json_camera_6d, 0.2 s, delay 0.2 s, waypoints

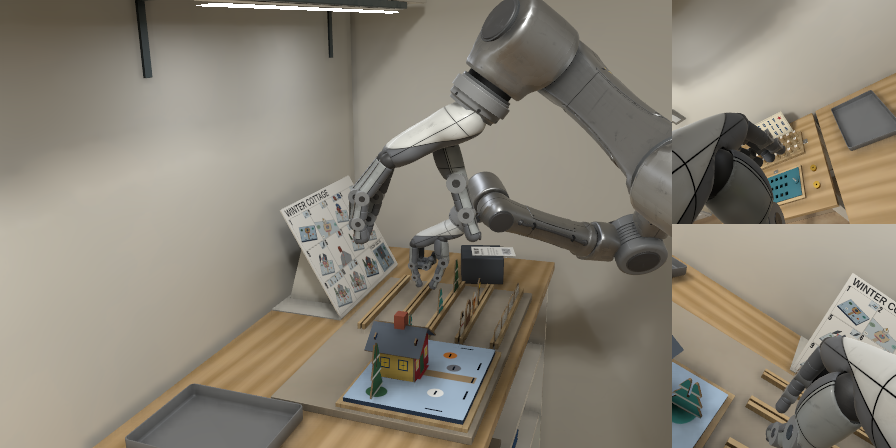R 197 126 1476, -5 98 22, -91 -13 39, 5, tips 16 36 134, 17 65 136, 7 47 80, -11 44 71. L 93 5 770, 4 96 27, 99 0 -14, 104, tips 9 10 133, 25 -112 135, 6 -113 135, -11 -113 131. Base. Camera 1465, -3 -96 -27
{"right": {"position": [0.197, 0.126, 1.476], "rotation": [-0.412, 0.176, -0.894, -0.910, -0.135, 0.393], "gripper": 0.005, "thumb": [0.016, 0.036, 0.134], "index": [0.017, 0.065, 0.136], "middle": [0.007, 0.047, 0.080], "ring": [-0.011, 0.044, 0.071]}, "left": {"position": [0.093, 0.005, 0.770], "rotation": [0.134, -0.273, 0.953, 0.990, 0.001, -0.139], "gripper": 0.104, "thumb": [0.009, 0.010, 0.133], "index": [0.025, -0.112, 0.135], "middle": [0.006, -0.113, 0.135], "ring": [-0.011, -0.113, 0.131]}, "base": [0.000, 0.000, 0.000]}

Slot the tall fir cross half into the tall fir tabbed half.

{"right": {"position": [0.219, 0.108, 1.522], "rotation": [-0.413, 0.134, -0.901, -0.909, -0.126, 0.398], "gripper": 0.004, "thumb": [0.016, 0.036, 0.134], "index": [0.017, 0.065, 0.136], "middle": [0.007, 0.048, 0.079], "ring": [-0.011, 0.044, 0.071]}, "left": {"position": [0.093, 0.006, 0.770], "rotation": [0.134, -0.272, 0.953, 0.990, 0.003, -0.139], "gripper": 0.104, "thumb": [0.009, 0.010, 0.133], "index": [0.025, -0.112, 0.135], "middle": [0.006, -0.113, 0.135], "ring": [-0.011, -0.113, 0.131]}, "base": [0.000, 0.000, 0.000]}
